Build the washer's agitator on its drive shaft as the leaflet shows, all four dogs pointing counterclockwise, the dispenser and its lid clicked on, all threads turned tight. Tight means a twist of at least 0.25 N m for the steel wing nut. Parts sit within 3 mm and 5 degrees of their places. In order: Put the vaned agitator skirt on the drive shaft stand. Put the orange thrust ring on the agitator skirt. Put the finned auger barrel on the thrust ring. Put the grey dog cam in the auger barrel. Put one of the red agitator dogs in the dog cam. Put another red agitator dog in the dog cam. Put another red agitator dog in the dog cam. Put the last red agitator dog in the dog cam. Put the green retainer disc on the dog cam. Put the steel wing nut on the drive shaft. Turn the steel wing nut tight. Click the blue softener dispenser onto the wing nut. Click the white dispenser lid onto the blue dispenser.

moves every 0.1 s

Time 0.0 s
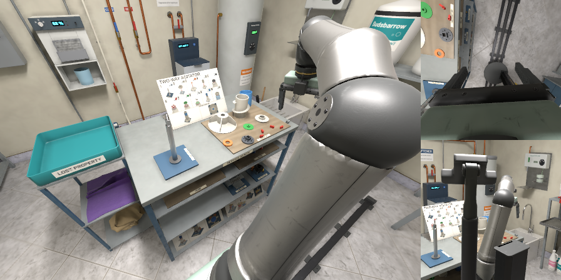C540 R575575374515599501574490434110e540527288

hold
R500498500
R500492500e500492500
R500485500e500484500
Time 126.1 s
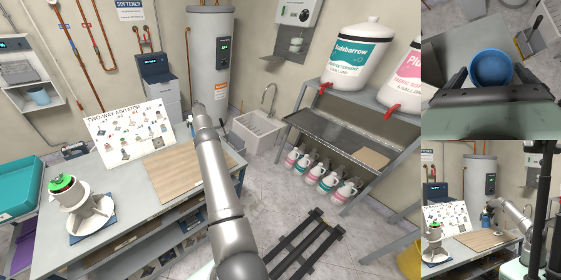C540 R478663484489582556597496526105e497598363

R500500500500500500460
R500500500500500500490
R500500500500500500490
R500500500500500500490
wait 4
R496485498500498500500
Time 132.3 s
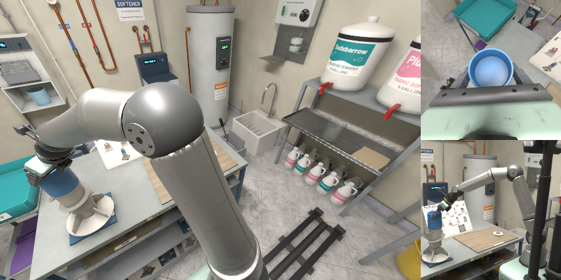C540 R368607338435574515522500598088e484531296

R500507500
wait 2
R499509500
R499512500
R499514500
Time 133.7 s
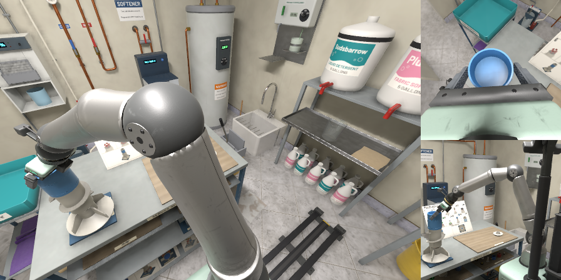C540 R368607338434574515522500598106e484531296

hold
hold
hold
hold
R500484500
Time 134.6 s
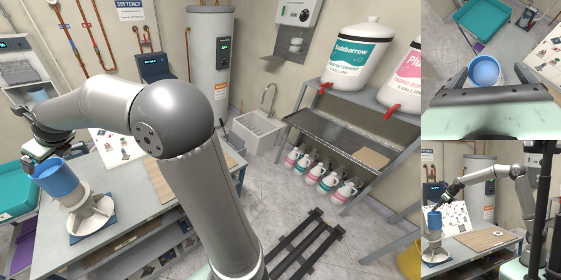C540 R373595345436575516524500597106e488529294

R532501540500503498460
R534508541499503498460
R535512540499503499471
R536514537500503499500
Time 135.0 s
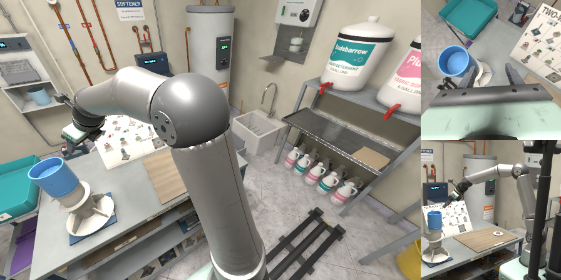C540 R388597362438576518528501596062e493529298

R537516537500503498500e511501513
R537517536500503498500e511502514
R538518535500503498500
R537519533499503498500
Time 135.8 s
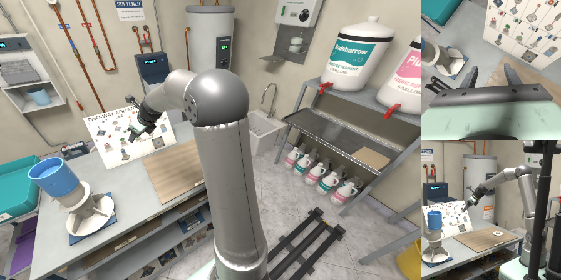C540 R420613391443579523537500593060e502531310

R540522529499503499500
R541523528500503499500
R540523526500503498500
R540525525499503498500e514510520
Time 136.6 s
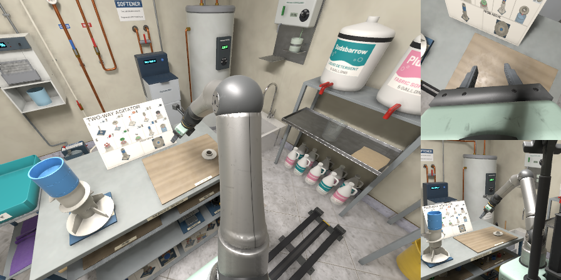C540 R457634414449582526545500589060e513540327

R542528520499504498500
R541528519499503499500
R541530519499503499500
R541532517499503498500
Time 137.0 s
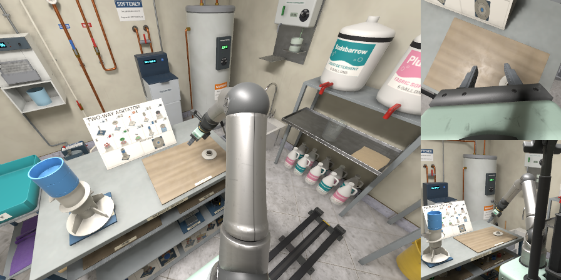C540 R476647423452583527550500587060e520547335

R539533515500503498500e520519518
R535533512500503499500
R530533509500503499500
R519528506500502499500
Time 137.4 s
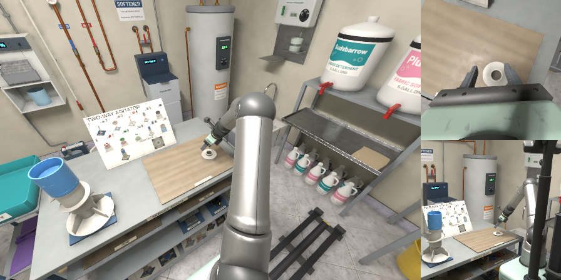C540 R494664429455585529554500584060e528556343

R510521503500502499500
R504511501
hold
hold
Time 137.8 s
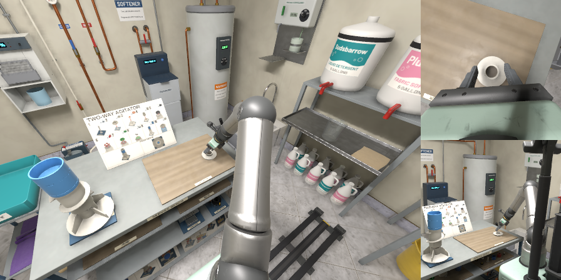C540 R497669430457585529556500583060e530559345

R500511500
R501521500
R501518500499500501500
R500510499
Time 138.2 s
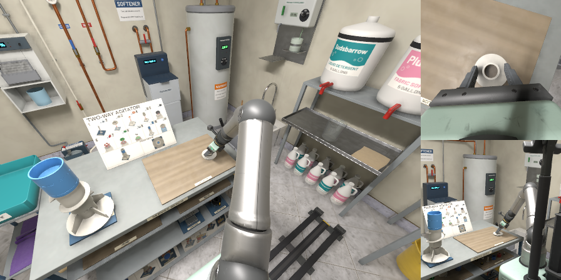C540 R497676430456585529556500583060e531563348

R500505499
hold
R500500500
R499500500500500500460
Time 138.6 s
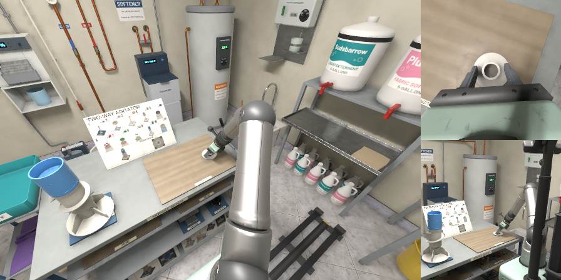C540 R497677430456585529556501583060e532564348

R499500500500500500460
R500500500500500500460
R500500500500500500490
R500500500500500500490
R500500500500500500490
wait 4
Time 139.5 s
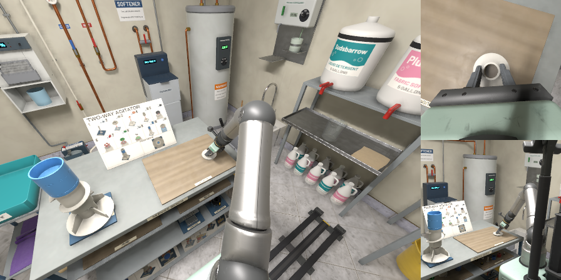C540 R497677430456585529556501583041e532564349

R497484497500498499500
R492468494500497499500
R482461487500497499500
R475460481499496500500
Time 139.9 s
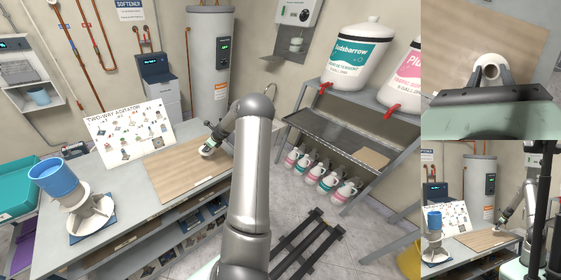C540 R491663425456585527552500585041e527556343

R469461476499495500500
R467464475499495499500
R465466474499495499500e484477474
R465467473499494499500e486479474
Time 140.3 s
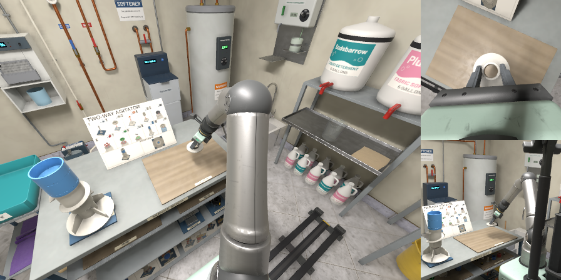C540 R476647414455586523545500589041e519543331

R465467473500494499500
R463469473500495499500
R463470472499495499500
R463471472499495500500
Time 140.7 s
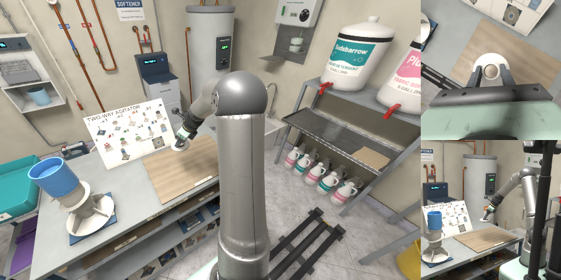C540 R460633402454587519538500593041e512535319

R462471472499495500500
R462472472499495499500
R462473472499495499500
R462473471500495499500
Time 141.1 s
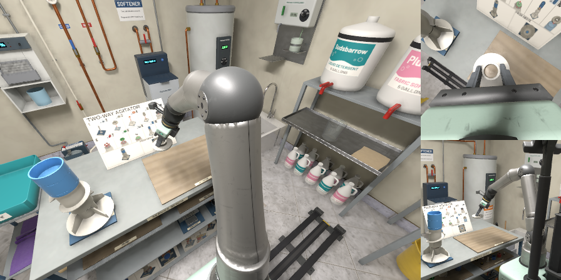C540 R442620389454588514531501595041e507530309

R461473470500495499500
R461473471500495500500
R461475471499495500500
R461476470499495499500
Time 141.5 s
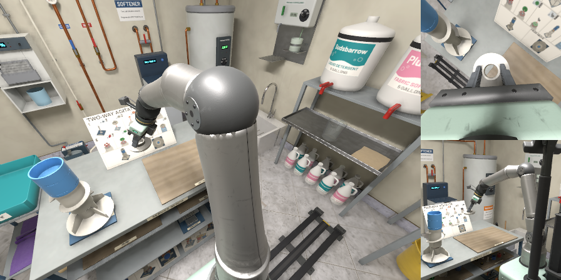C540 R425609376454588510523501597041e503528301

R460476470500495499500
R460476470500495500500
R460477470500495500500
R459479470500495499500
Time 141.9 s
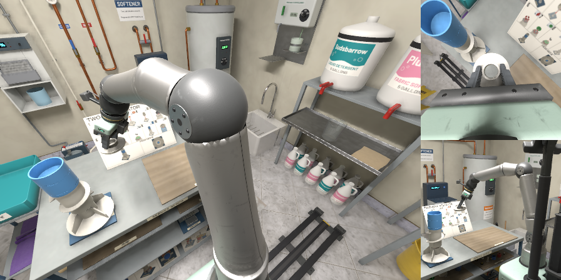C540 R407598363455589507516500599041e498528298

R459480469499495499500e487503503
R458481469499495499500e486504504
R458484469500495500500e482506504
R457487468500495500500
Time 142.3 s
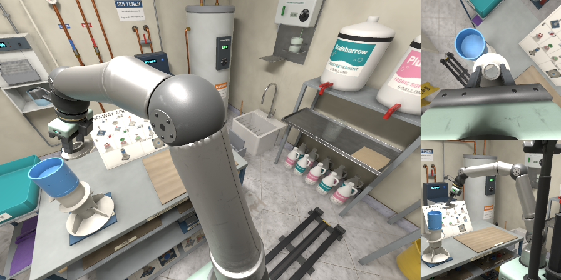C540 R390591350456590503509501600041e491530299

R460492469500495499500
R463499472500496499500
R474508481500497500500
R487513490500498501500
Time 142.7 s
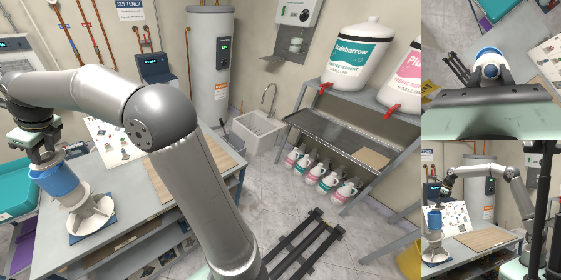C540 R374592338457590500502501600041e482533301

R496509496
R499503499500499500500
hold
hold
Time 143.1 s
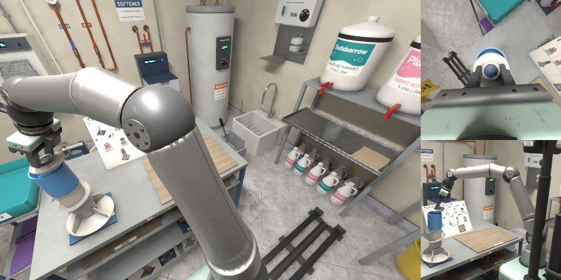C540 R373593338457590500501501600041e481534301

R496503500
R492506500
R490508500
R491508499
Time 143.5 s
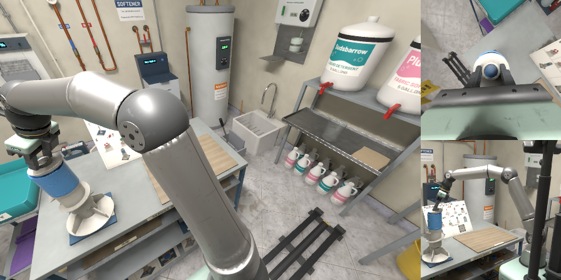C540 R370596338457590500501501600041e478535302

R492504500
R494502501
R497502500500501502500
R500503499500501504500
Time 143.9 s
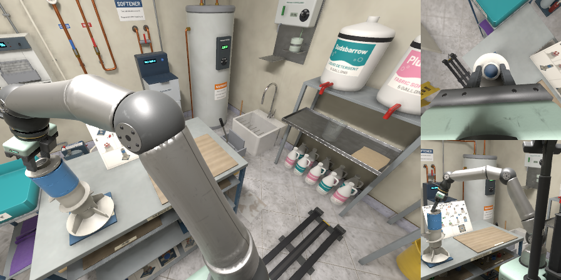C540 R368597338456590500502501600041e477536303

R503502500500500506500
R503503501500500507500
R502504500500500505500
R501506499
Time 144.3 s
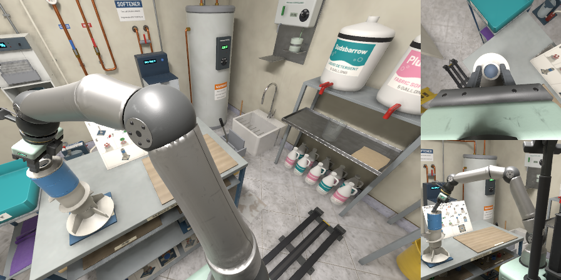C540 R368598338447585501502501600041e481534302

R500508500
R500510500
R500511500
R500509500
R500507500
R500503500
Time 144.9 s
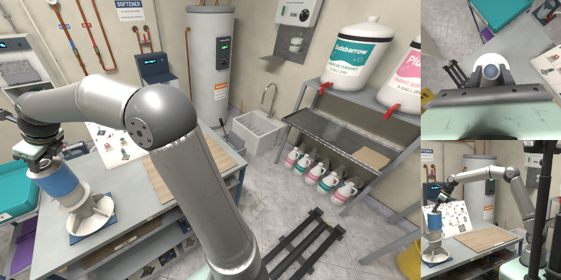C540 R368598338447585501502500600041e481534302

R500500500
R500497500
R500497500
hold
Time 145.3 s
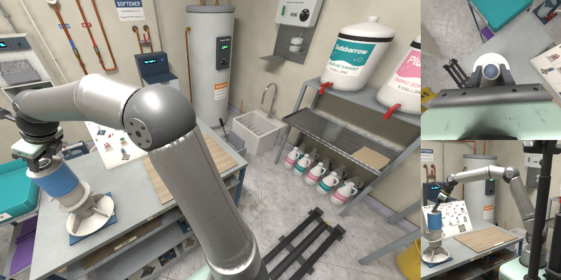C540 R369598338448585500502501600041e481534302

hold
R500499500
R500501500500500500517
hold
hold
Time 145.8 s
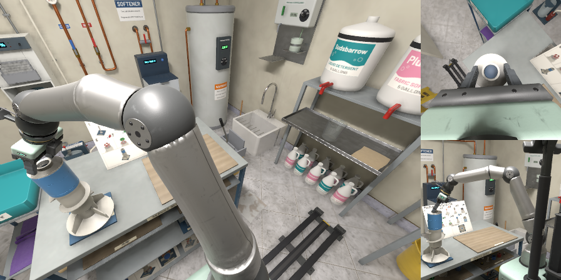C540 R368598338448585500502501600058e481534302

hold
R500499500
R501487500
R502474500
R508467500
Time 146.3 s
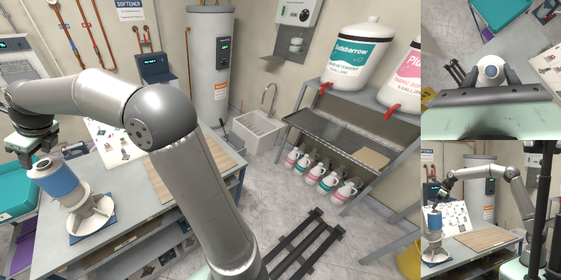C540 R369590338448585500502501600058e482533301

R516465500
R526466500
R530469500
R520482500500499500500
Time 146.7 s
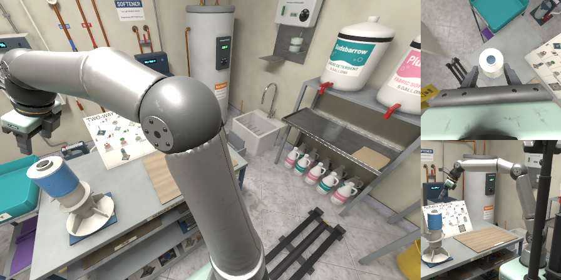C540 R380576338447585501502500600058e490529296

R506495500
hold
hold
hold
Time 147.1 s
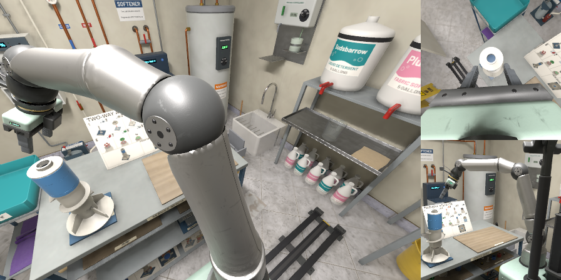C540 R381576338448585500501501600058e491528295

hold
hold
hold
hold
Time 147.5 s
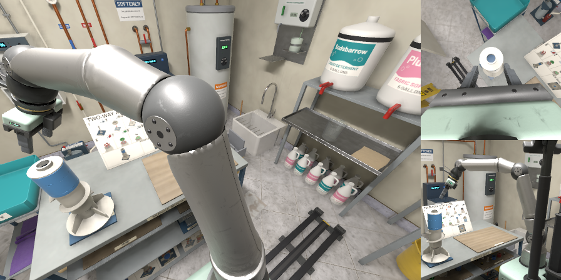C540 R381576338448585500501501600058e491528295

hold
hold
hold
hold
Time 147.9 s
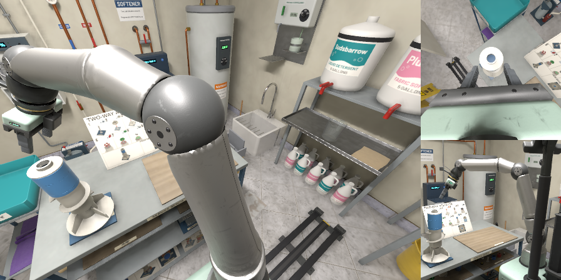C540 R381576338448585500501501600058e491528295

done
